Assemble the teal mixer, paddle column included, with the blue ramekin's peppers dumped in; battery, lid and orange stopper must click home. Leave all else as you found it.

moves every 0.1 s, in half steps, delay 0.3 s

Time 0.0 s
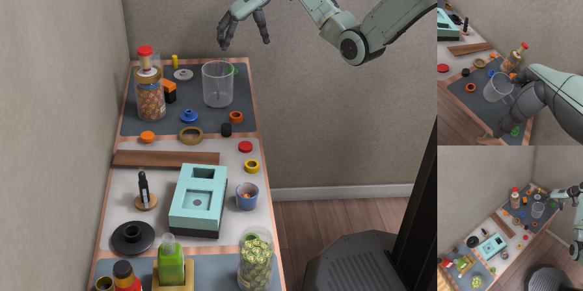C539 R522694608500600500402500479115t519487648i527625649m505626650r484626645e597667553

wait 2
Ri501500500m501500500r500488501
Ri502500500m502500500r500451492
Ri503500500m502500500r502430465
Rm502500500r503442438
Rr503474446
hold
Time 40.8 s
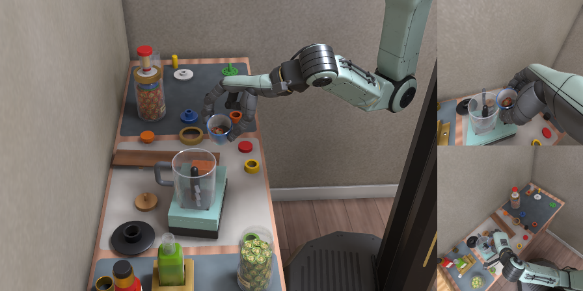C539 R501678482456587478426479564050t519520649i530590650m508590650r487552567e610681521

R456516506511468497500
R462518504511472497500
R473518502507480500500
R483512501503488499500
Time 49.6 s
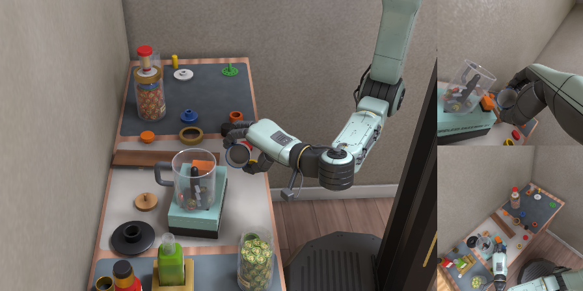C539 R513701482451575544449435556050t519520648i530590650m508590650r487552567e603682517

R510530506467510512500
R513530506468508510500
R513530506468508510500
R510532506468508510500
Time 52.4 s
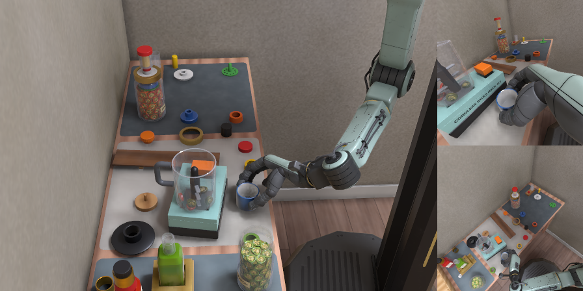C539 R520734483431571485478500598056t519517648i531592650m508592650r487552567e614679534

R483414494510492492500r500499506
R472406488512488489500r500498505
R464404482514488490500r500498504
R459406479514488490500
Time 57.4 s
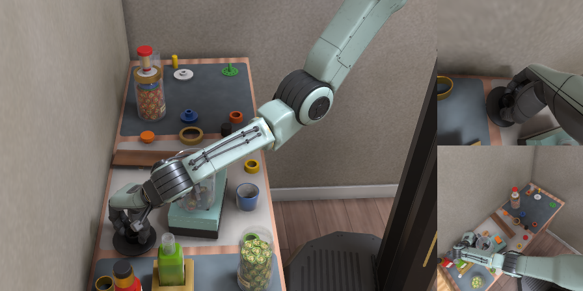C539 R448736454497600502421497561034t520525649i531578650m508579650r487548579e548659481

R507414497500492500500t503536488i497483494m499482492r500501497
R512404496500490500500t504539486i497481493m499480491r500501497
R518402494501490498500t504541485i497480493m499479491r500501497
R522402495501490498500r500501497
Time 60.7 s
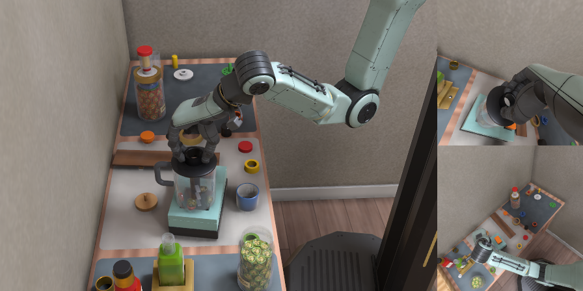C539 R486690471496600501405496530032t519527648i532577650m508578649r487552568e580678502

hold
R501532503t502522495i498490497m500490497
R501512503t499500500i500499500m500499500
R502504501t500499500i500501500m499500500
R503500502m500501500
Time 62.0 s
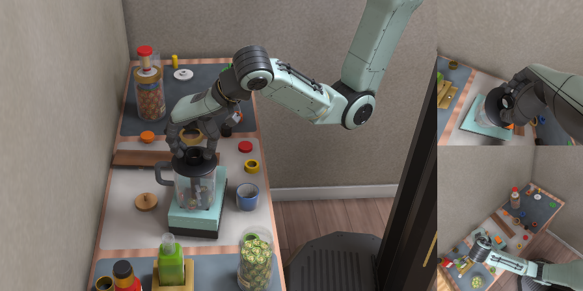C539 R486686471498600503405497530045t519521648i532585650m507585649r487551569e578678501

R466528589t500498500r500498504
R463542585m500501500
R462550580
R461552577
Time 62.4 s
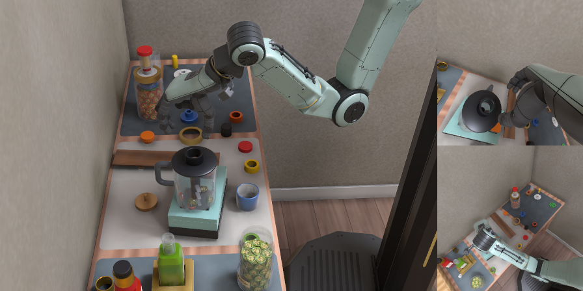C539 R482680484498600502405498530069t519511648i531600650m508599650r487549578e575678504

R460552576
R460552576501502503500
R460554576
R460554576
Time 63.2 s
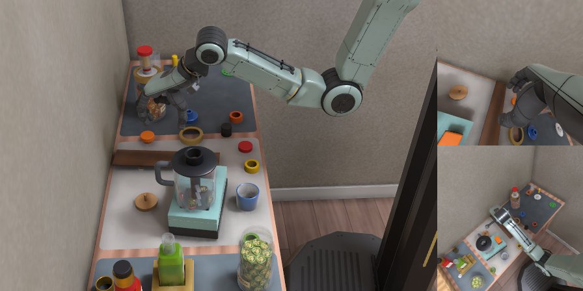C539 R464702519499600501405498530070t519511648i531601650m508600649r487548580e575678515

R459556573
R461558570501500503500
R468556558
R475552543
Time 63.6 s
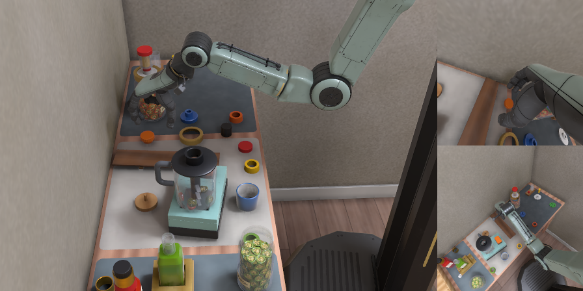C539 R455714535498600501405498530070t519511648i531601650m508600649r487548580e570676519

R484542525501500503500
R492528514
R498516503
hold
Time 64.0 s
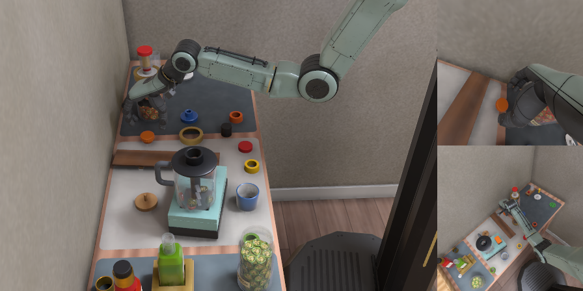C539 R448726548498600501405498530070t519511648i531601650m508600649r487548580e563674524

hold
hold
hold
R501508498t501505500i500496500m500497500
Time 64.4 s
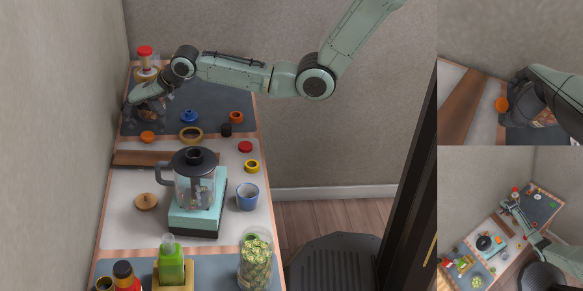C539 R447730550497600501405497530070t519511648i531601650m508600649r487548580e563674525

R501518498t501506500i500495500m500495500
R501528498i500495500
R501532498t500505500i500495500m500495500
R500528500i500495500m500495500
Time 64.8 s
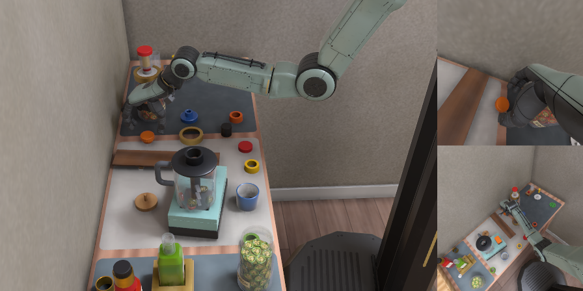C539 R447731550497600501405497530066t519514648i531599650m508599650r487548580e563674525

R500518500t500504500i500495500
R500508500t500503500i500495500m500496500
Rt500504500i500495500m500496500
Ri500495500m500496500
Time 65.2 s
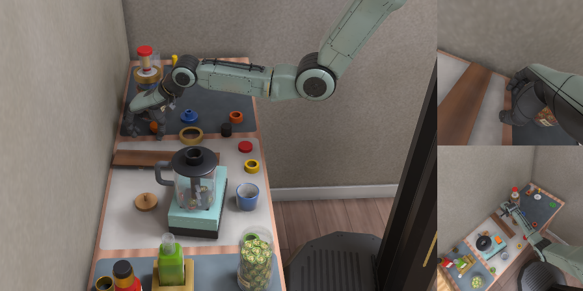C539 R447737550497600501405497530054t520519648i531592650m508592650r487548580e563674525

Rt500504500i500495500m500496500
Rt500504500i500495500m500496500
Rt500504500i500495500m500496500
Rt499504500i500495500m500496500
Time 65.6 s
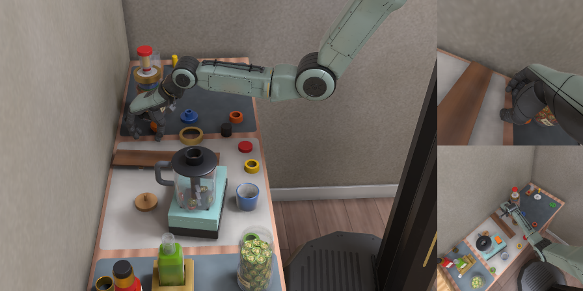C539 R447738550497600501405497530044t520523648i531586650m508588649r487548580e563674525

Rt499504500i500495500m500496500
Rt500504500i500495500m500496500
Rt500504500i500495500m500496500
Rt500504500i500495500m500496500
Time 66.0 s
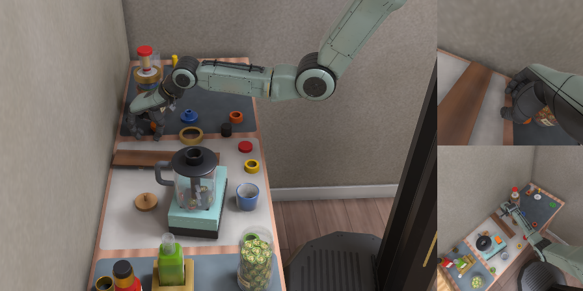C539 R447738550497600501405497530034t519528649i531579650m508582649r487548580e563674525

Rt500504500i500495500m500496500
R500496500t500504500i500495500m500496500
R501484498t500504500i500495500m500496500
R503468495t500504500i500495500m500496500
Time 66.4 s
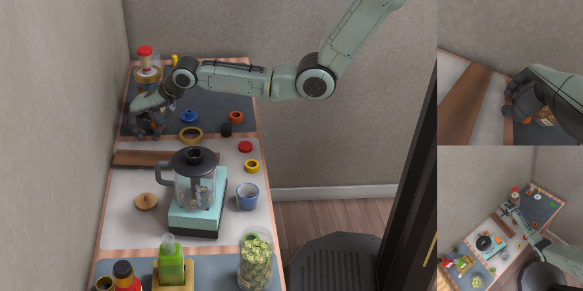C539 R447738550497600501405497530023t519533649i531573650m508577650r487548580e563674525

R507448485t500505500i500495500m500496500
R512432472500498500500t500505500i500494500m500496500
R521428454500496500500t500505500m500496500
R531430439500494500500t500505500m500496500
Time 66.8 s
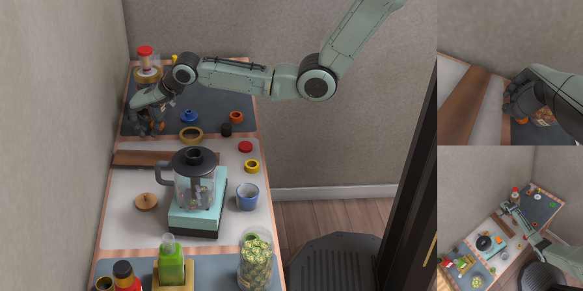C539 R448733549497600501405496530013t520537649i531567650m508572650r487548580e563674524

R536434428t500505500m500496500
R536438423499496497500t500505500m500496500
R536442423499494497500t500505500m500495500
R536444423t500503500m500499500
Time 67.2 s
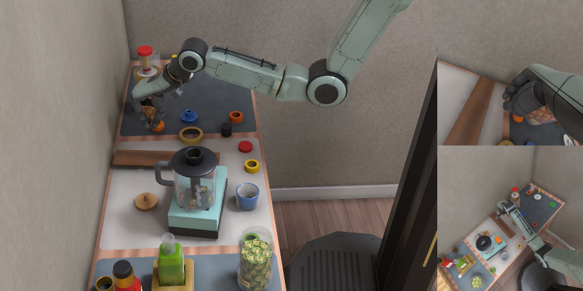C539 R453717538495600501404495528002t520544649i531562650m508567650r487548580e569676521

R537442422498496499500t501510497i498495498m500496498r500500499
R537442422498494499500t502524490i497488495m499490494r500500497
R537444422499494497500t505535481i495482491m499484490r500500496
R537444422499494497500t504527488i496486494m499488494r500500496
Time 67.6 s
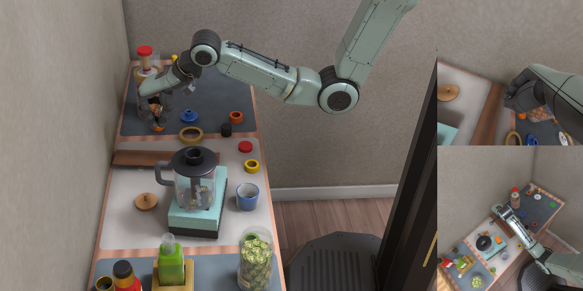C539 R461704521496600501403496525000t520548649i531562650m508563650r487548580e574678516

R537444422t502517492i497491496m501494497r500500497
R537444422499496497500t501507497i498495498m502500500r500500497
R536444419499494497500t499500499i499498499m500503501r500501497
R536446419498494499500t499496500i499500500m500504502r500501497
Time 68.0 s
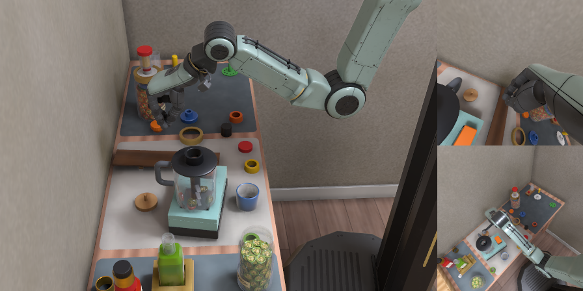C539 R470691505496600501402496521000t520555646i531561650m506558647r487548575e576679512

R537450417498494499500t499496500i500499500r500501497
R539458418i500499500r500501499
R535478425499496497500r500501501
R528498437499494497500
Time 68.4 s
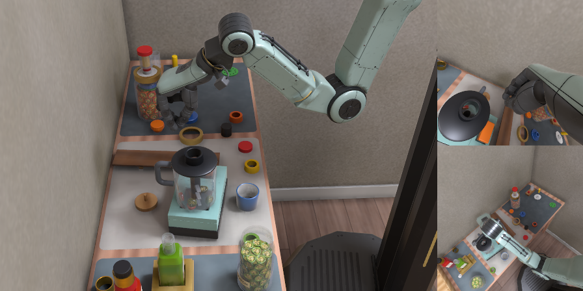C539 R478680487496600501402496518000t520552646i531562650m507561648r487549571e575678507

R518514459t502515495i498492497m499493497r500500502
R510520480t504529486i496485493m499486492r500500501
R504514493500498500500t505531484i496485492m500485491r500501497
Rt503520490i496490495m501491495
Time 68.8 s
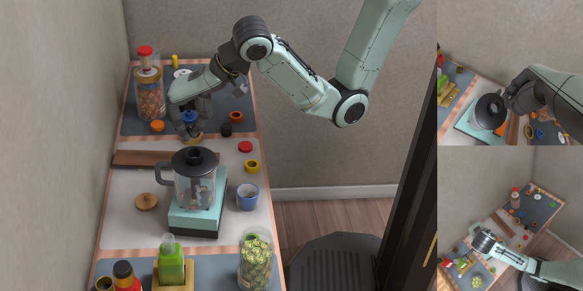C539 R485676472497600501401496514000t519550647i531561650m507563649r487550572e574677501

Rt502506497i497497499m502498499
Rt500492504i499503501m502506503r500501497
Rt498485506i500504502m501509505
Rt497482506i501504502m501510505r500501498
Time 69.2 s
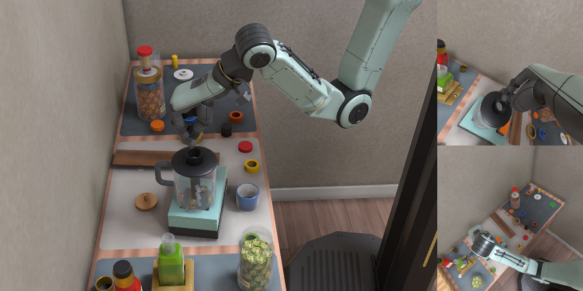C539 R486678471497600501401497513000t520567639i532556647m506553644r487551569e576678501

Ri501504502r500499501
Rt496482506i501504502m500510506r500498504
R498500503t495481506i502505502m499511506
R495498516500498500500t494471507i504514503m499521508r500499505
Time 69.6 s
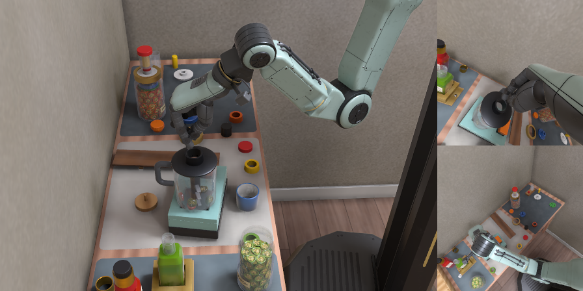C539 R486678471497600501401497513000t521566640i533559649m506554644r487552567e576678501

R490496531503496499500t494455507i504532505m498536508r500499507
R483502550504492500500t495452506i506543503m498547507r500499507
R477512568504490500500t498461502i500532501m501531501r500499506
R474526580507488500500t501482499i497516498m502515498
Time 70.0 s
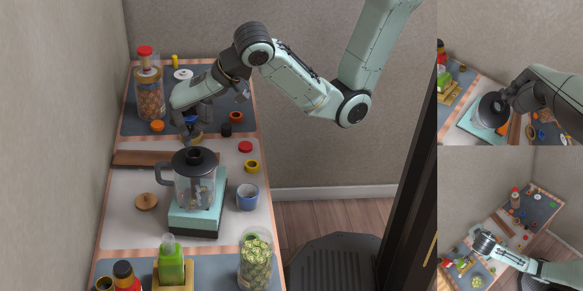C539 R485678473497600501401497512000t520561640i534563651m506558646r487550572e576678502

R470536585507486500500t501492501i497506499
R469544584509488501500t501499501i498506498
R471548584508488503500t501500501i498505498m501500500
R471548584508488503500
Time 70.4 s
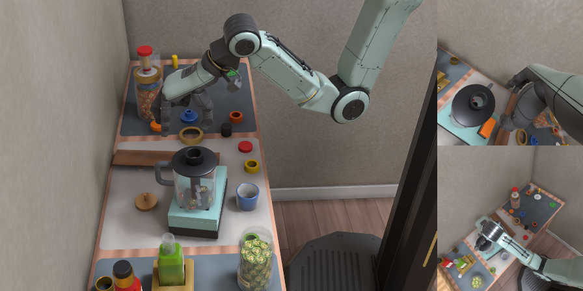C539 R480682489497600505400497504071t516510646i535600654m506601651r487548579e577678507

R471546584508488503500t501500501i499498498
R471548584509488501500t501501501i499496499
R470548582509486501500t501501501i499497499
R470548582508486503500
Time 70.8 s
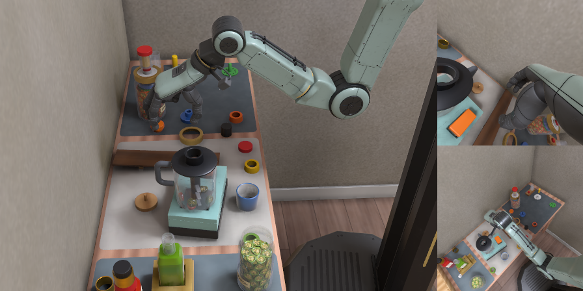C539 R473692507496599510400496494074t517510647i533605652m507601650r487549580e579679513

R471548584508488503500t501501501i499499499m501499499
R471548584508488503500i499500499
R470548582508488503500
R471550581508488503500
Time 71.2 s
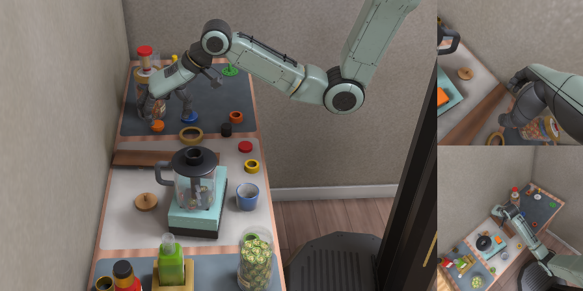C539 R466703526494599515402497483071t518511648i532601651m507601650r487549580e578679517

R471550581509488501500
R472552579511486502500
R473552577510486504500
R479552564508488503500
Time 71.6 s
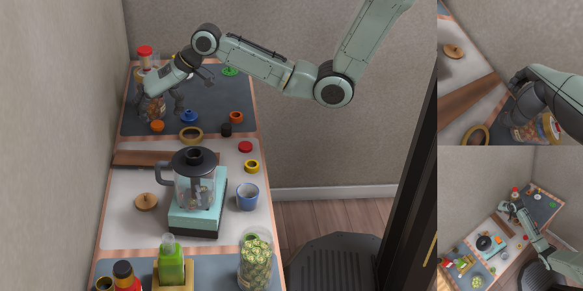C539 R460714544491598520404497474070t519512649i531601650m508600650r487549580e574678522

R485548547506490501500
R491538530504494500500
R496526514503496502500
R497512505502498501500
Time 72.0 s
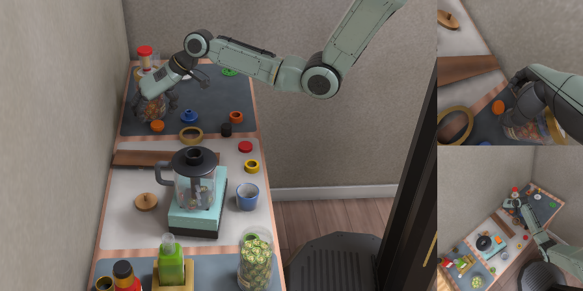C539 R454725560488596525407498464070t519512649i531601650m508600650r487549580e568675529

hold
R500498500
hold
hold
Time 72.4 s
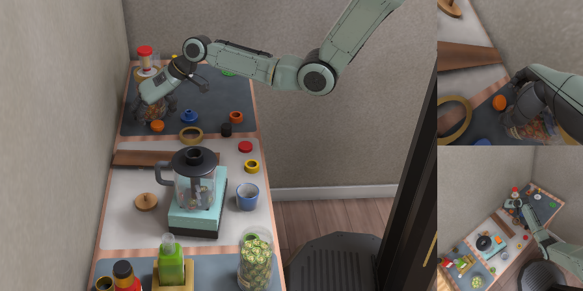C539 R453730563487596526408498462070t519512649i531601650m508600650r487549580e566674531

Ri500499500
R501508498t500503500i500496500m500496500
R503518499t500504500i500495500m500495500
R503528499i500495500m500495500
R501530498502500501500t500504500i500495500m500495500
R501524498t500504500i500495500m500495500
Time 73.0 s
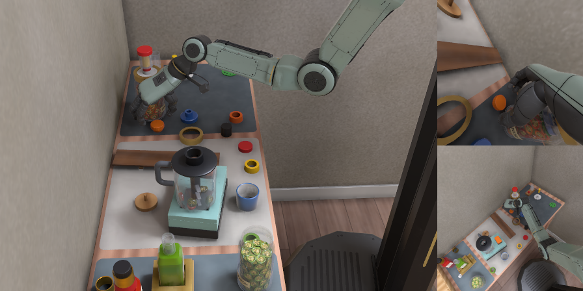C539 R453731563487596526408498462068t519512649i531600650m508600650r487549580e566674531

R501516498t500504500i500495500m500495500
R500510500t500504500i500495500m500495500
Rt500504500i500495500m500495500
Rt500505500i500495500m500495500
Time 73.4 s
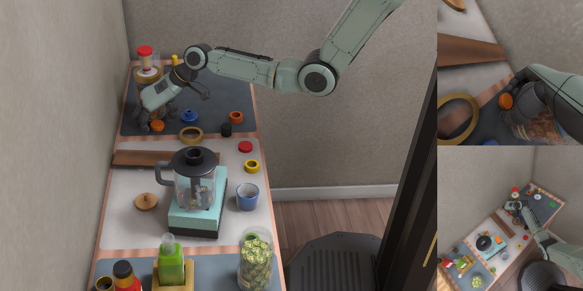C539 R454737563487596527408498462056t519517649i531593650m508593650r487549580e566674530

R500498500t500505500i500496500m500496500
Rt500505500i500496500m500496500
Rt500505500i500496500m500496500
Rt500505499i500496500m500496500
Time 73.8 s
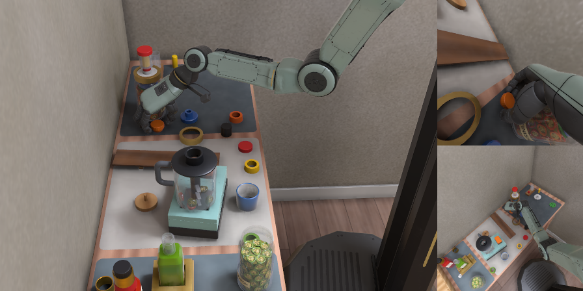C539 R454738563487596527408498462045t519522649i531586650m508586650r487549580e566674530

Rt500501499i500495500m500501500
R500498500t501510498i500496499m500496499
R501486498t502526494i499490497m499489496r500500497
R502470497t504537488i498484495m499483494r500500496
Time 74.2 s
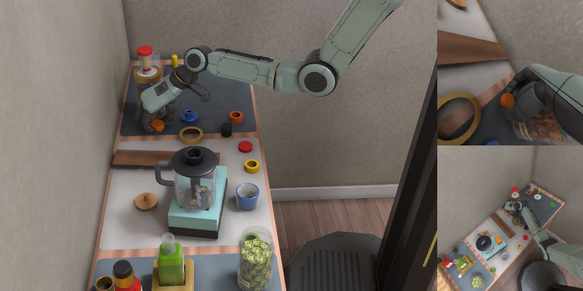C539 R454738563487596527408498462036t519527649i531582650m508582650r487549580e566674530

R506450487t503529491i498487496m499487495
R510436473t503530491i498485496m500485495r500500497
R516434451t503531490i498483495m500484494r500500497
R522436434t504535488i497481494m500482493r500500497
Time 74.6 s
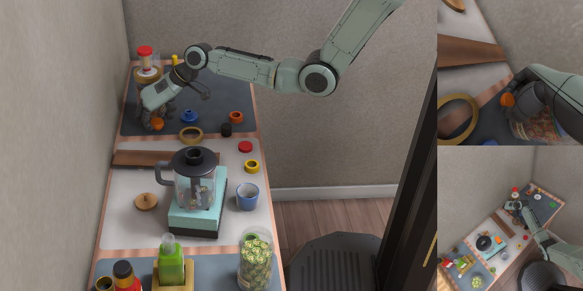C539 R454735563487595527408498462032t519530648i531581650m508581650r487549577e567674530

R528440425t504539485i497480493m499480492r500501497
R528444421t504540485i497479493r500501497
R527448418r500501497
R529450416r500501497
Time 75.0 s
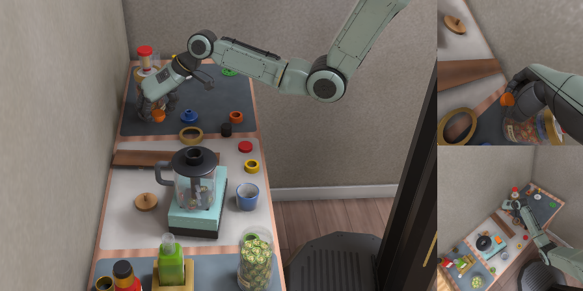C539 R457720553487595527408498462032t519530648i531581650m508581650r487549573e572677526

R529450416
R530450415
R529450416t505540485r500501499
R529450416
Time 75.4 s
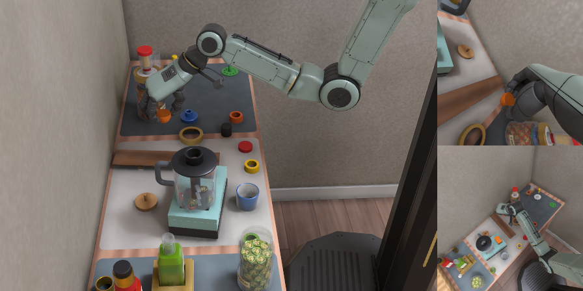C539 R464708536486595527408498462031t519530648i531581650m508581650r487550569e578679520

R529450416
R529450416
R529450416
R527450415
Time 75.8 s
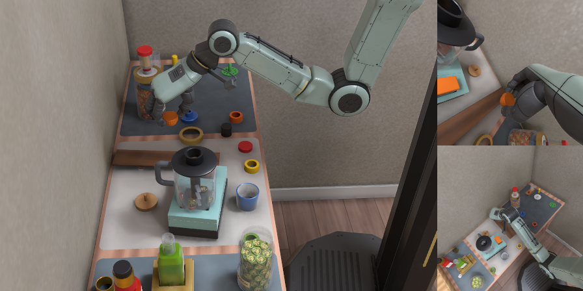C539 R470697517487595527408498462031t519530648i531581650m508581649r487551568e581680516

R527452415
R527452415
R528456414
R528462414
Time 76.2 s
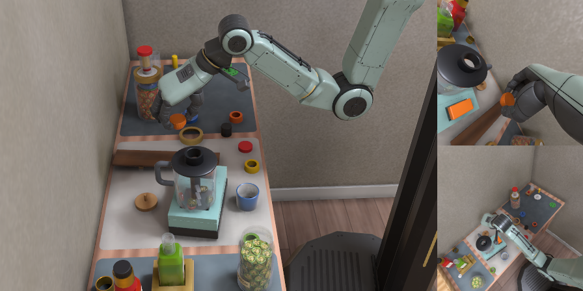C539 R477686499486595527408498462031t519530648i531581650m508581649r487551568e580679511

R526480424
R520498437
R514514459
R508520479498498499500
